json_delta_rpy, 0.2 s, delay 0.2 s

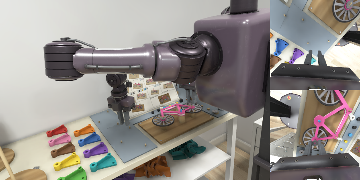R 364 -98 906, 0 -1 -100, 96 30 0, 19. L 390 281 930, 0 0 -100, -89 -45 0, 19. Base. Camera -305 587 1376, 81 -44 -37, -52 -84 -13

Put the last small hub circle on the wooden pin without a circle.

{"right": {"position": {"x": 0.0, "y": 0.0, "z": -1.7}, "grip": 0.00}}
